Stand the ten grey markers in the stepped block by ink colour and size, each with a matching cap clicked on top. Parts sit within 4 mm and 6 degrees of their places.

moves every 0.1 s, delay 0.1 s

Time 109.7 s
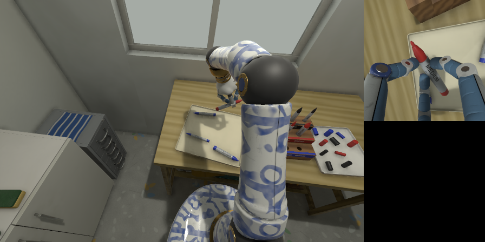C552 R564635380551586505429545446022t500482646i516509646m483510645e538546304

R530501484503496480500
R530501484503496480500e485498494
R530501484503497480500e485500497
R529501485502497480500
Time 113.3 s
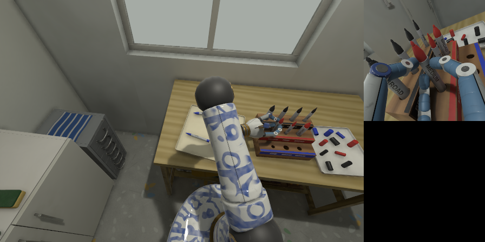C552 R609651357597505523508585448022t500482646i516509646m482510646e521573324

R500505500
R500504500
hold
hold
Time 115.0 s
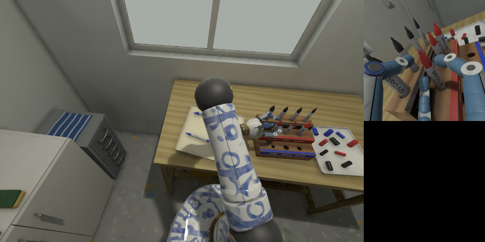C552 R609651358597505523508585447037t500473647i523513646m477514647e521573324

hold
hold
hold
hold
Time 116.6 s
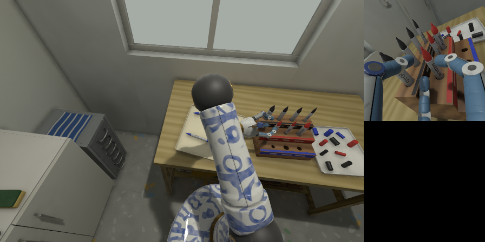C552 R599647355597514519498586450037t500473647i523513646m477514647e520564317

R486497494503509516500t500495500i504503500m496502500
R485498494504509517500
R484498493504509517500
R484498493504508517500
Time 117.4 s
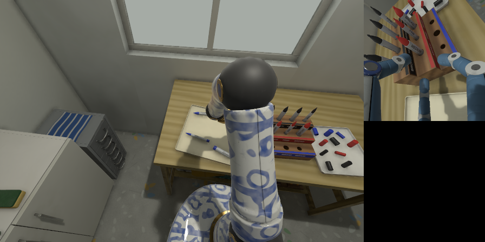C552 R585647350582557501447578466047t500468647i527516646m473516647e530546302

R485499494504509517500
R485499493504508517500
R485499493504508517500
R485499493503508518500
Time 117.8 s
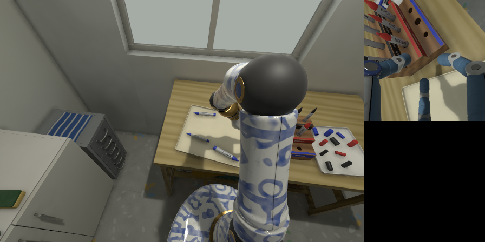C552 R578647347566575496426564478047t500468647i527516646m473516647e535540294

R485499493503509518500
R485499493504509517500
R485501493504509517500
R485504492504508518500
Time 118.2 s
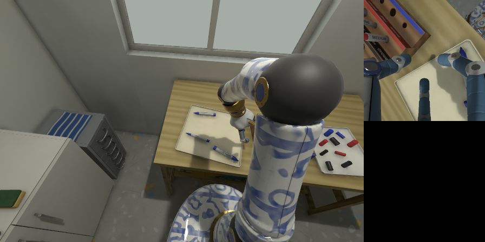C552 R571647344546589494411545492047t500468647i527516646m473516647e540537288

R485512493503508518500
R485520493504508517500
R485531493504509517500
R486536493504508517500
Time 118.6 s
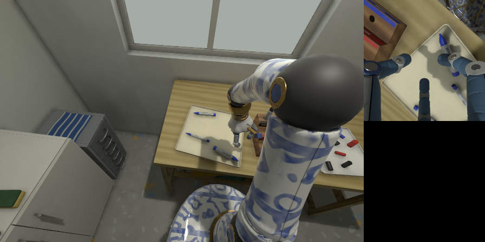C552 R563658341519598496402520506047t500468647i527516646m473516647e544537288

R489536494503508517500
R492532495503507515500
R495523497503505510500
R497514498502502506500
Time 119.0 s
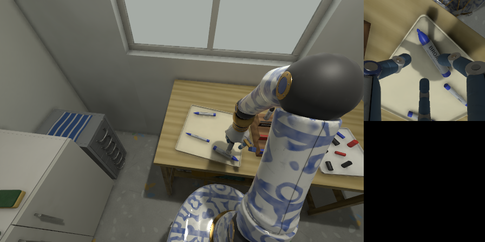C552 R560669339503600499401503515047t500468647i527516646m473516647e550540294

R499506499
R500502500500500501500
R500500500
hold
R500501499
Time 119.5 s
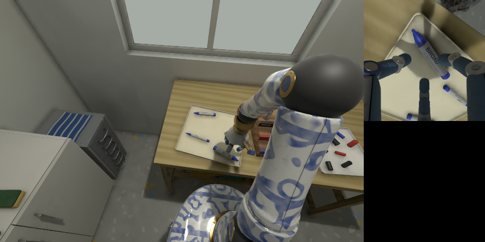C552 R560670339500600499401500515047t500468647i527516646m473516647e552541294

R500508498
R500515498
R499519499
R499519499
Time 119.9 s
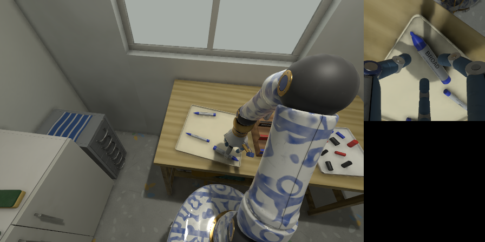C552 R559677338500600499401500515047t500468647i527516646m473516647e553543298

R500517499
R500515500
R500509500
hold
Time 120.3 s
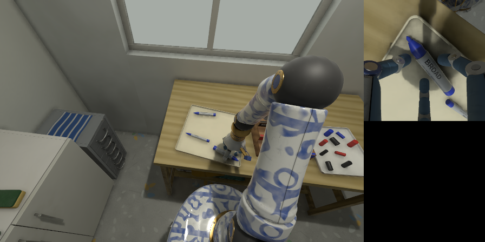C552 R559682338500600499401500515047t500468647i527516646m473516647e553547303

hold
Rt500503500i498498500m503498500
Rt500505500i496497500m505497500
Rt500505500
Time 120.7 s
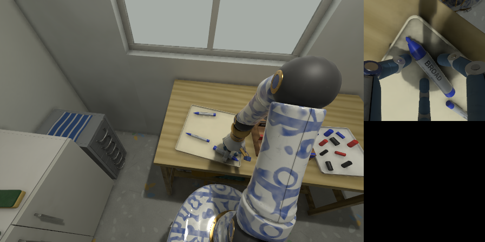C552 R559682338500600499401500515042t500471647i526515646m475514647e553546303

Rt500505500i496498500m505497500
Rt500505500i496498500m505497500
Rt500505500i496498500m505497500
Rt500505500i496498500m505497500
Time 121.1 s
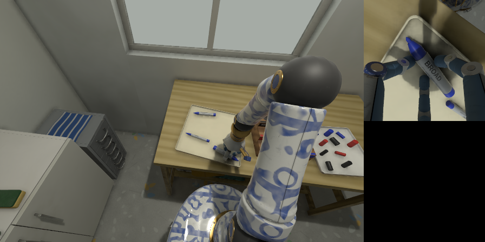C552 R559682338500600499401500515031t500477647i522513647m481511647e553546303

Rt500499500i501500500m505497500
Rm505497500
R500500500500501500500t500499499m505497499
Rt500505498i495497498m504498497
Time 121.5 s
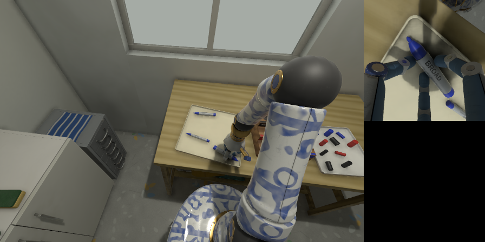C552 R559682338500600499401500516029t500476647i523513647m485508647e553546303

Rt500508498i491495497m506497496
hold
hold
hold
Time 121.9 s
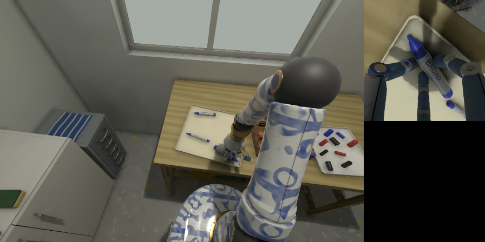C552 R559682338500600499401501516023t500481646i522512647m486506645e553546303

hold
hold
hold
R500494500
R500487500
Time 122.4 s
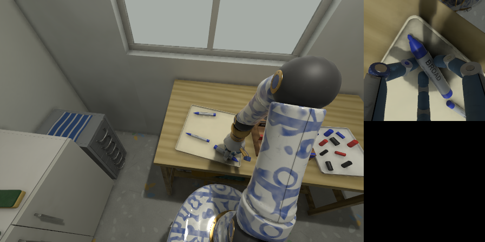C552 R559681338500600499401501516023t500482646i522512647m486506645e553546302

R501476500500502501500
R503466500500505503500
R506458500501509506500
R509455500501513508500
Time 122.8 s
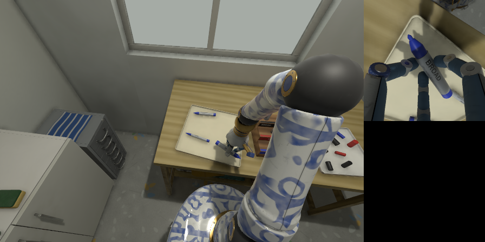C552 R560668338497600500403497523023t500482646i522512647m486506645e554540292

R512453500501516509500
R513454500500517510500
R514461500500517511500
R514469501499517511500
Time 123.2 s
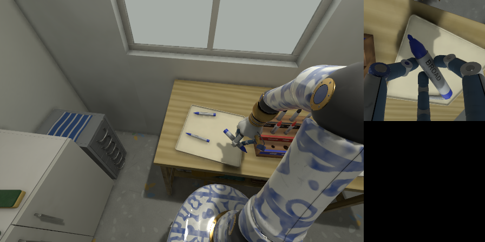C552 R565650338484599504412484545023t500482646i522512647m486506645e555534279

R515480501498517511500
R514491500498517511500
R514497500497517511500
R514500500497516511500
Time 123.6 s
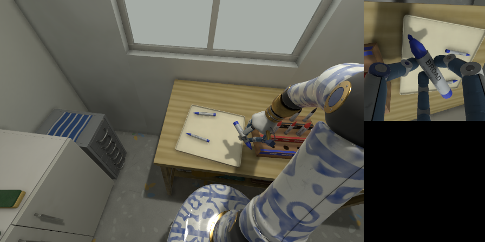C552 R571644338468595507432472567023t500482646i522512647m486506645e558535278

R514500500496516511500
R514501500496516512500
R514501500495516512500
R514501500494515511500
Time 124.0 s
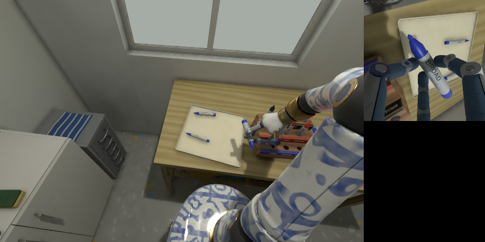C552 R576644338456589510451467581023t500482646i522512647m486506645e565538282

R514500500494515511500e514509512
R514500500494515511500
R513501500493514511500
R513501499492514511500
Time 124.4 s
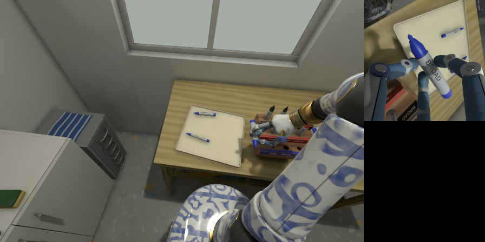C552 R581644338445583512475469592023t500482646i522512647m486506645e571542286

R514501500491514512500
R514501500491513512500
R514501500491513511500
R513500500491513511500
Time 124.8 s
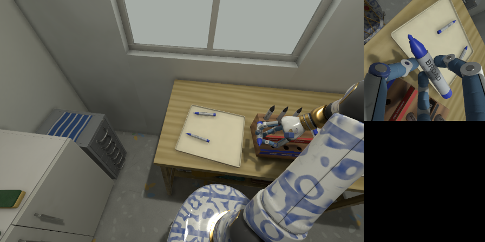C552 R586645338435574514498479598023t500482646i522512647m486506645e578547290

R513500500491513511500
R513501500491513512500
R513501499490513512500
R513501499490513512500
